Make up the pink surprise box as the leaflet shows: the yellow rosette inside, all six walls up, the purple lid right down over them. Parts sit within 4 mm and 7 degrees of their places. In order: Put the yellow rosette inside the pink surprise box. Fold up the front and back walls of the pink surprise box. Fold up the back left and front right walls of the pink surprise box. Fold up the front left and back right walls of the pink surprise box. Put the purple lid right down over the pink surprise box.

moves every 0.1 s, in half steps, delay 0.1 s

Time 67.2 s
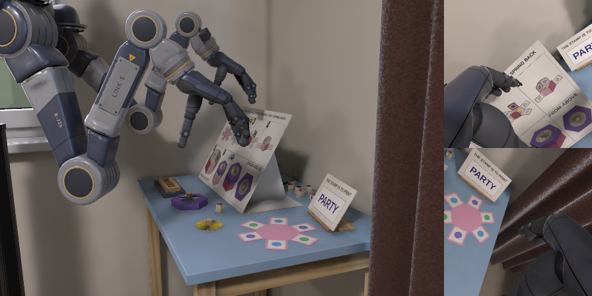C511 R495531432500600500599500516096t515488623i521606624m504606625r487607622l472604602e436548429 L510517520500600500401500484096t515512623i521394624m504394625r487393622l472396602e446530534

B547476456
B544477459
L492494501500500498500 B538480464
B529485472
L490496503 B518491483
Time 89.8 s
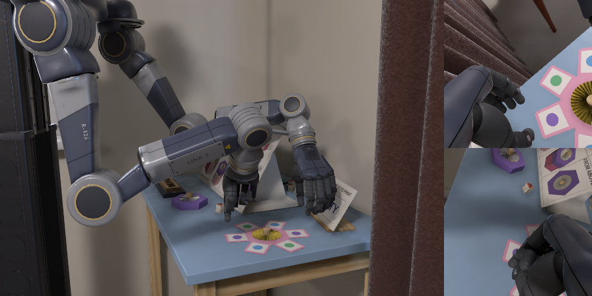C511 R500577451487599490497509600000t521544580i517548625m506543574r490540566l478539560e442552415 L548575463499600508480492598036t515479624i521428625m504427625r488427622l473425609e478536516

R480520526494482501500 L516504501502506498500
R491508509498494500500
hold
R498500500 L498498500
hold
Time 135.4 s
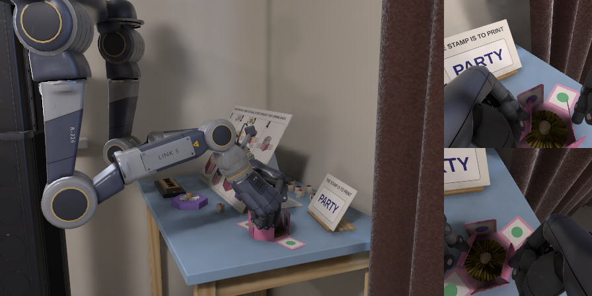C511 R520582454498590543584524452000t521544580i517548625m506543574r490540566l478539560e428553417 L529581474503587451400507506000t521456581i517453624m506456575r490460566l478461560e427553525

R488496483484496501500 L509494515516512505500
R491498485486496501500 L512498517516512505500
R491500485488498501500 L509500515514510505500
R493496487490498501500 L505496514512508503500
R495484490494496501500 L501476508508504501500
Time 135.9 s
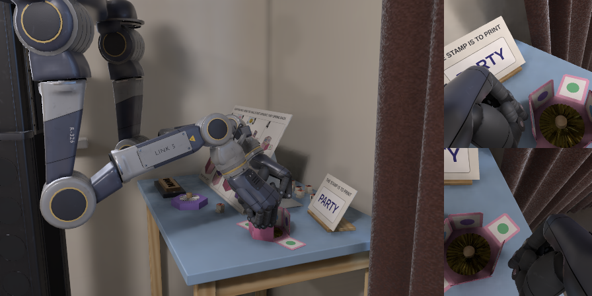C511 R517581449496595531586519452000t521544580i517547624m506543574r490540566l478539560e427553417 L531581478495593464401501517000t521456581i517453624m506456575r490460566l478461560e436553524

R503472490496490500500 L494454503506498501500
R522468478494474505500 L478446504510488501500
R539472466493456507500 L461454510516478503500
R549488469489444507500e571492484 L451480512521466506500
R550504479484438505500 L449506513523460508500
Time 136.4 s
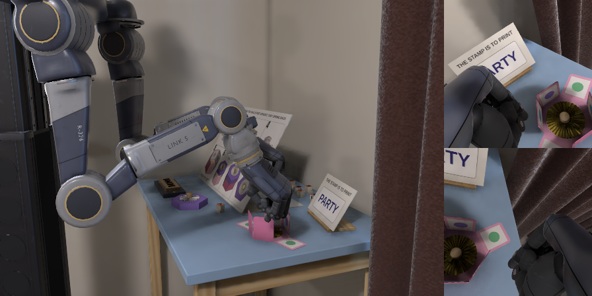C511 R523574443486596523594520474000t521544580i517547624m506543574r490540566l478539560e435553417 L526570481496596474400498505000t521456581i517453624m506456575r490460566l478461560e437553524

R551514487482438504500 L447524515523456508500
R550520496484438501500 L445534517523454510500
R546530500484440499500 L447546517521452512500
R540536502486444495500 L453552516519456512500
R528536501490462495500 L465550511515470509500
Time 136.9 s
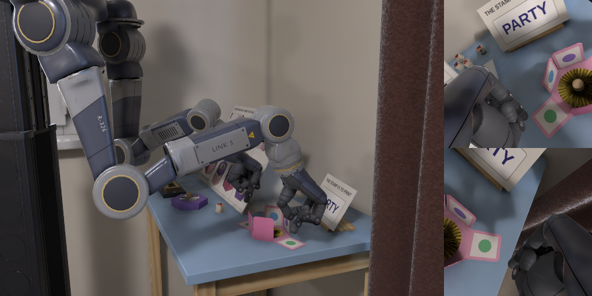C511 R537581439477597496593523527000t521544580i517547624m506543574r490540566l478539560e453549412 L512579486495600492408492462000t521456581i517453624m506456575r490460566l478461560e432553525

R514532501494480497500 L481540508509484505500
R504518502498492498500 L490522503
hold
L498500500
hold
hold
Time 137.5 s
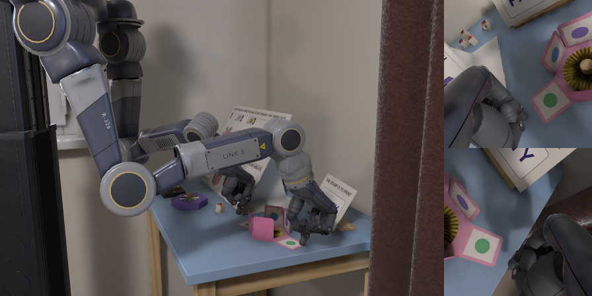C511 R540586439479597489589523539000t521544580i517547624m506543574r490540566l478539560e456547411 L508586488492600497413491452000t521456581i517453624m506456575r490460566l478461560e431553526

hold
R503504512500494500500 L500506502500494500500
R506508520500492500500 L500512502500490500500
R504512518500494500500 L500514500
R499516510 L500514498
R496514504 L500510496
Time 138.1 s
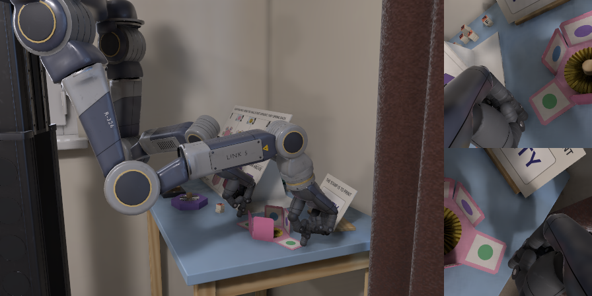C511 R541588442480597488587524543000t521544580i517547624m506543574r490540566l478539560e458547412 L509588488492600497415491448000t521456581i517453624m506456575r490460566l478461560e432553525

R496508502 L500506496500500500500
R494506505 L502504496
R491506507i500502501 L503502494
R489504509 L505502491
R491504509i499504501 L505500493i500497501
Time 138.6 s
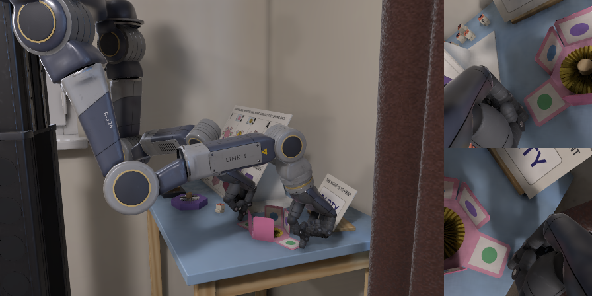C511 R541590443480597488587523543000t521544580i518546624m506543574r490540566l478539560e457547412 L510590487492600497415491448000t521456581i518454624m506456575r490460566l478461560e433553525

R493502507 L502498496
R494500505i499505502 L500496498
R494498505i499505502 L502494498i499496501
R494494505 L502492498
R494490505i500502501 L500488496
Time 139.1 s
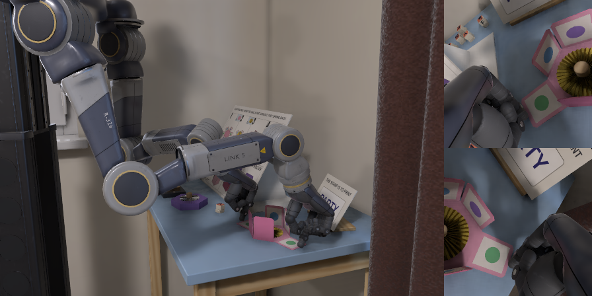C511 R540589444480597488587523543000t521544580i517548625m506543574r490540566l478539560e457547412 L510589486491600497415491448000t521456581i517453624m506456575r490460566l478461560e434553524

R494486505 L500484496i499496501
R495482507 L502480496
R493480509 L503478494
R491478511 L505478491i499495501
R489478513i500498499 L505478490
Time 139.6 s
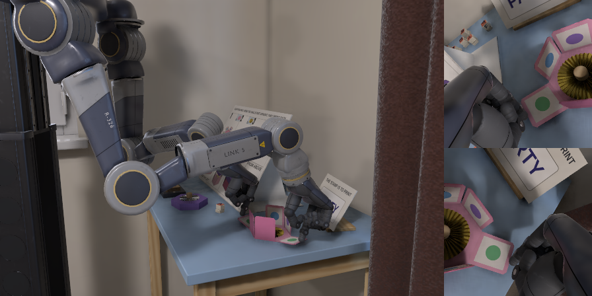C511 R540586445480597488587523543000t521544580i517552626m506543574r490540566l478539560e457547412 L511585485491600497415491448000t521456581i517453624m506456575r490460566l478461560e436553524

R487482515i500497499 L507478487
R487484515 L509480485i499495502
R487488515i500497499 L507486487i499494502
R489492511i501497499 L505490490i499496501
R491498507i501496499
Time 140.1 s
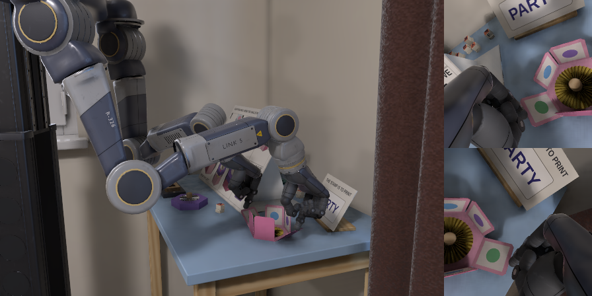C511 R538580447481597488588523543000t521544580i517550625m506543574r490540566l478539560e458547413 L513580483492600497415491448000t521456581i517451625m506456575r490460566l478461560e440553521

hold
Ri500497499 Li500498500
Ri500499499
Li500499500
Li500500501
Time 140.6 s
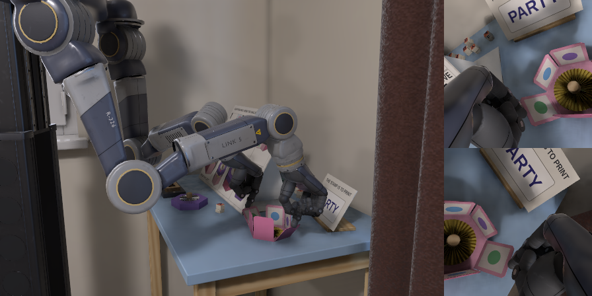C511 R537580448480597488587523543000t521544580i518545624m506543574r490540566l478539560e458547413 L513579482492600497415491448000t521456581i517449625m506456575r490460566l478461560e441553521

R498500500 L498500502i500501500
R505500490500502500500i500501501 L491500517500502500500
R514502477500506500500 L487502531500506500500i500501500
R518514474i500499500 L485514531i501504499
R514528479i500501500 L484530524i501504499
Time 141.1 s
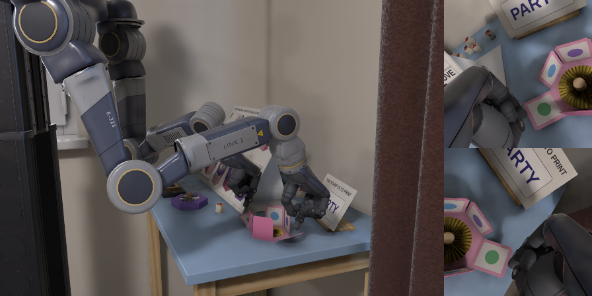C511 R539580446479597489588524541000t521544580i518547624m506543574r490540566l478539560e458547412 L512580485491600497414491450000t521456581i517449625m506456575r490460566l478461560e437553523

R505538488 L491540513i500502499
R500540498 L498542502
R497526506 L501526494
R493508509 L503508492
R493496507504506502500 L503496494494494497500
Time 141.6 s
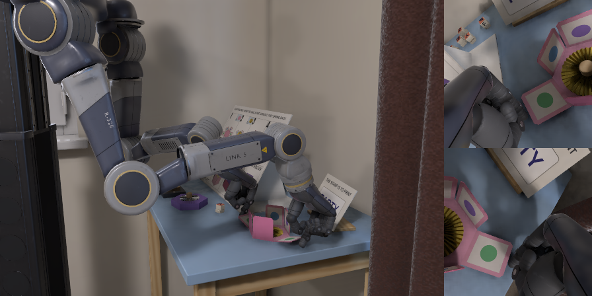C511 R541589443479597489588524541000t521544580i518548624m506543574r490540566l478539560e457547412 L510589488491600497414491450000t521456581i517453624m506456575r490460566l478461560e432553525

R494490505508510503500 L500492498490488495500
R494486503510512505500i499503501 L500486498488484495500i499497501
R494484503511514507500 L502484496488484495500
R495482507513516509500i500499500 L503480494486482495500i500501500
R491480509513516509500 L503480490483480493500i500502500
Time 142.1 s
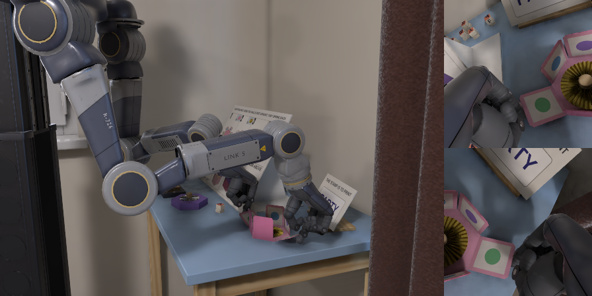C511 R539587445475597498591524534000t521544580i517550625m506543574r490540566l478539560e457547413 L512587486496599487419489442000t521456581i517450625m506456575r490460566l478461560e432553525

R489480511513516509500 L505482488481480494500
R487482513513518511500 L507484487480480496500
R487486515513518513500 L509486485478480496500
R485488515513518513500 L509488483478480496500
R484492518513518513500 L510492481478480496500
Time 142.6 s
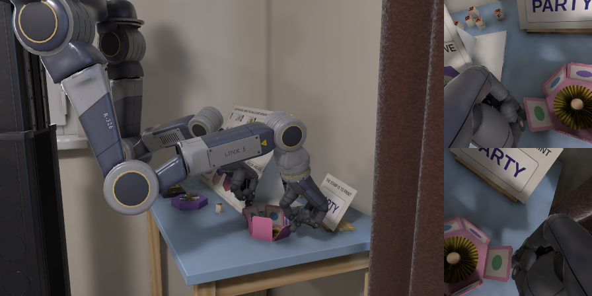C511 R536582449467593515593530522000t521544580i517548625m506543574r490540566l478539560e457547414 L514582482504595469431481430000t521456581i517453624m506456575r490460566l478461560e433553524

R484496520513518513500 L510494481478480496500
R484498518511516513500 L508498481478480498500
R483500516511516515500 L508500481478482498500
R485502515511518515500 L509504483476482498500
R485504515509516513500 L507506483478482498500
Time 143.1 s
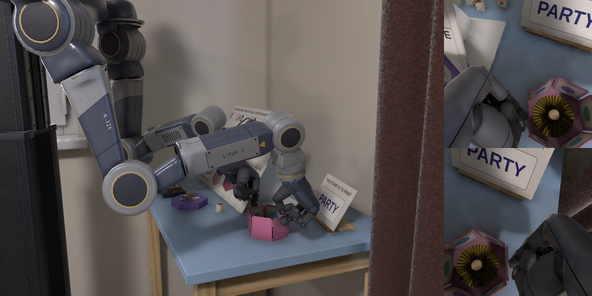C511 R532581454459585532591540511000t521544580i517548625m506543574r490540566l478539560e456548415 L517581476514586452444467424000t521456581i517453624m506456575r490460566l478461560e434553524

R483506514505510510500 L505508486486488499500
R485508511502504504500 L505508484494496499500
R489506509 L505508486
R494504505 L503510486
R496502502 L503510488
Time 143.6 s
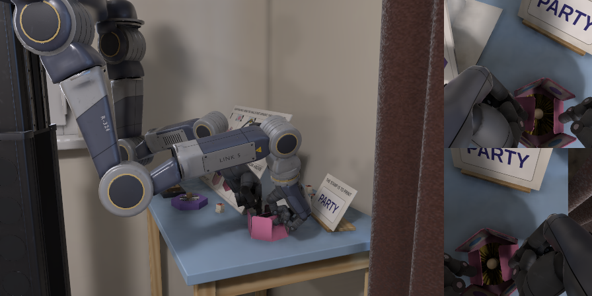C511 R528583458456581540589546506000t521544580i517548625m506543574r490540566l478539560e454549416 L520583471520580443451458424000t521456581i517453624m506456575r490460566l478461560e435553524

L503510490
L501510492
L499510494
L500508496
L500506498
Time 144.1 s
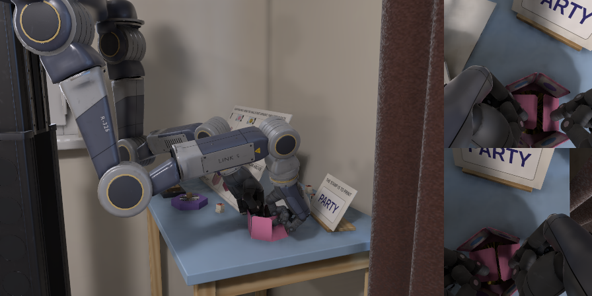C511 R528583458456581540589545506000t521544580i517548624m506543574r490540566l478539560e454549416 L521586469520580444451458423000t521456581i517454624m506456575r490460566l478461560e436553523

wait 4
Li499496501
hold
hold
L498502498
Li499495502
hold
Li499494502
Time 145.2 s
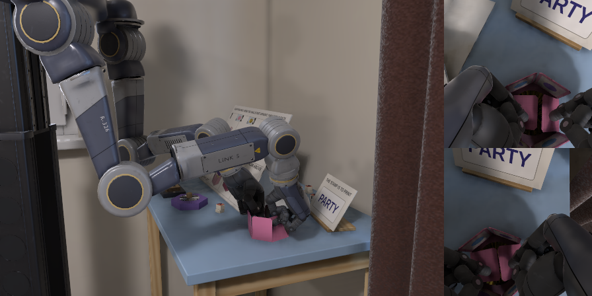C511 R528583458456581540589545506000t521544580i517548624m506543574r490540566l478539560e454549416 L521586468520580443451458424000t521456581i518455624m506456575r490460566l478461560e436553523

Li499494502
Li499493502
Li499493502
Li499493502
Li499492502
hold
hold
Li498491502
hold
hold
hold
Li498490503
hold
hold
Li498490502
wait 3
Li498489503
hold
hold
Li498490502
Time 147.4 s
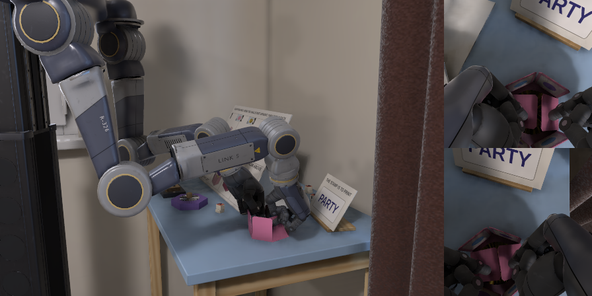C511 R528583458456581540589545506000t521544580i517548624m506543574r490540566l478539560e454549416 L521586468520580443451458424000t521456581i517452625m506456575r490460566l478461560e436553523

L500506502500500502500i498491502
Li498489503
Li497485504
L498504500i498491503
Li498489503
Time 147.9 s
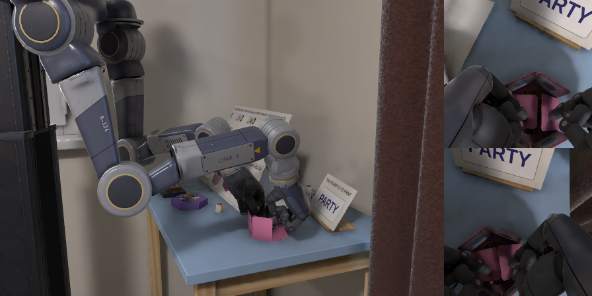C511 R528583458456581540589545506000t521544580i517548624m506543574r490540566l478539560e454549416 L521586468520580443451458424000t521456581i517451625m506456575r490460566l478461560e436553523

hold
Li498491502
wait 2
Li498488503
hold
Li499494502
hold
Li499495501
Li499493502
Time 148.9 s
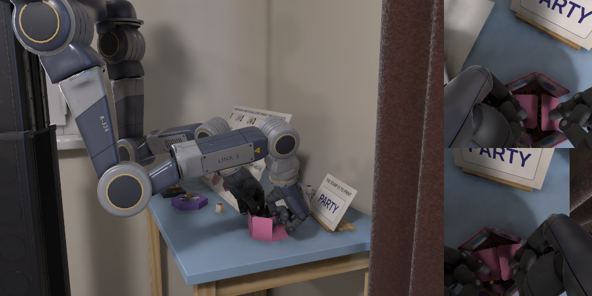C511 R528583458456581540589545506000t521544580i517548624m506543574r490540566l478539560e454549416 L521586468520580443451458424000t521456581i517451625m506456575r490460566l478461560e436553523

hold
Li498490503
Li499493502
Li499495501
Li499496501
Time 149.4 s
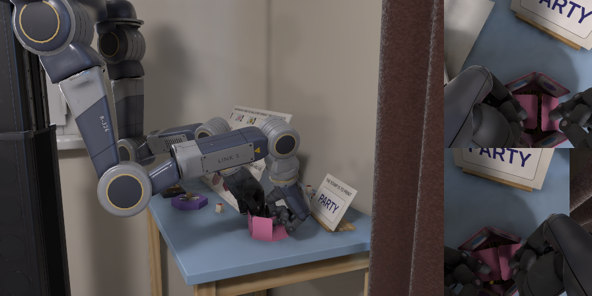C511 R528583458456581540589545506000t521544580i517548624m506543574r490540566l478539560e454549416 L521586468520580443451458424000t521456581i517451625m506456575r490460566l478461560e436553523

L496500504i499495501
L495492507
L495488509
R496500502 L495486510i500499500
R492504505 L495488512i500501500
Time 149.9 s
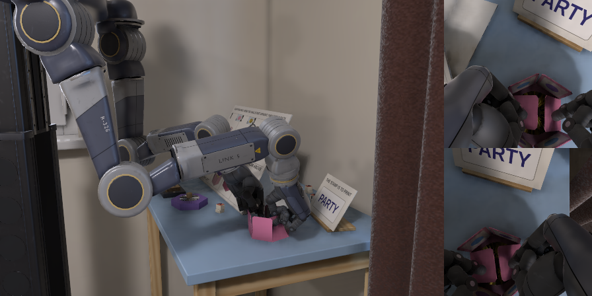C511 R528583458456581540589545506000t521544580i517548624m506543574r490540566l478539560e454549416 L520584469520580443451458424000t521456581i517451625m506456575r490460566l478461560e436553523

R493506507 L495490510i500499500
R491508507 Li500499500
R491510507
R493510507 L498498500
R494510505
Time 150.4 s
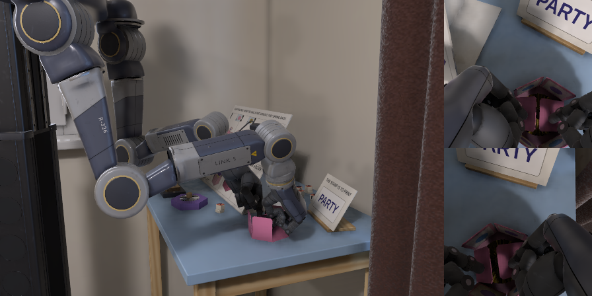C511 R527585460456581540589545506000t521544580i517548624m506543574r490540566l478539560e452549416 L519583471520580443451458424000t521456581i517452624m506456575r490460566l478461560e435553524

R494508503
hold
hold
Ri499503501
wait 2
Ri499504501
hold
Ri499505501
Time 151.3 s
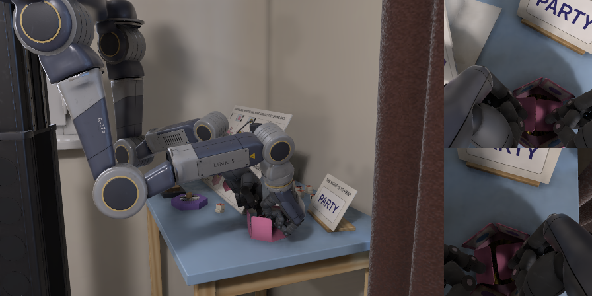C511 R526586460456581540589545506000t521544580i518546624m506543574r490540566l478539560e451550416 L519583471520580443451458424000t521456581i517452624m506456575r490460566l478461560e435553524

hold
R498502500
hold
hold
Ri499506502
hold
hold
Ri499507502
Ri499508502
hold
Ri498508502
hold
Ri498509502
hold
hold
Ri498510503
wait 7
Ri498510503
hold
Ri498509502
Ri498510503
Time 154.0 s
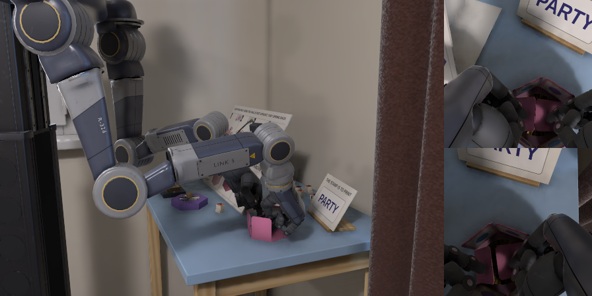C511 R526586460456581540589545506000t521544580i517548624m506543574r490540566l478539560e452550416 L519583471520580443451458424000t521456581i517452624m506456575r490460566l478461560e435553524

Ri498512503
Ri498509503
Ri498512503
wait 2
Ri498507502
hold
Ri499506502
hold
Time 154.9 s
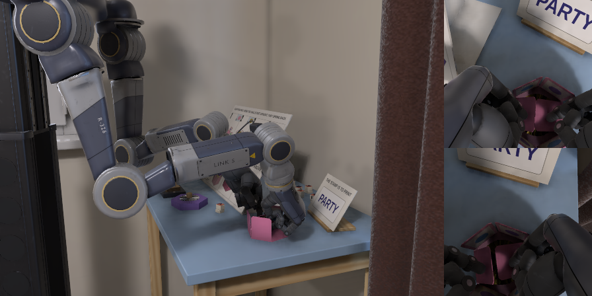C511 R526586460456581540589545506000t521544580i517549625m506543574r490540566l478539560e452550416 L519583471520580443451458424000t521456581i517452624m506456575r490460566l478461560e435553524

hold
Ri498510502
Ri498509502
Ri498509502
Ri499503501
Ri500501501
Ri500499500
Ri500499500
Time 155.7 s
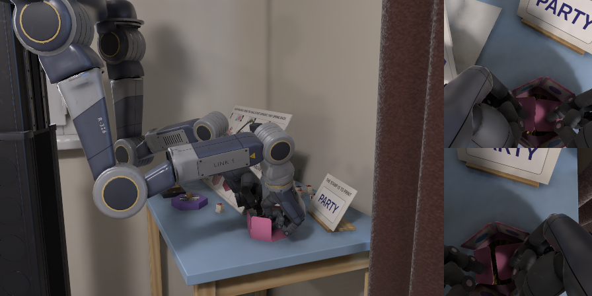C511 R526586460457581540589545506000t521544580i517549624m506543574r490540566l478539560e452550416 L519583471520580443451458424000t521456581i517452624m506456575r490460566l478461560e435553524

Ri499502501
Ri499502501
Ri500500499
Ri500498499
Ri500499499
